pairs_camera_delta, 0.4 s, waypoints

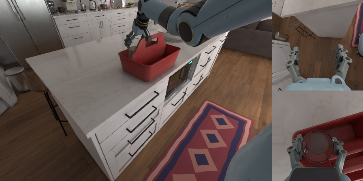R -12 -282 728, -26 40 88, 85 -34 41, 87. L -563 109 207, 5 12 99, 76 64 -11, 104. Camera 407, 0 -77 -64

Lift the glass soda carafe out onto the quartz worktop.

R: position x=-1 y=-21 z=-18 rotation rx=+0.1 ry=+0.0 rz=+0.0 grip=-21 | L: position x=+0 y=+0 z=+0
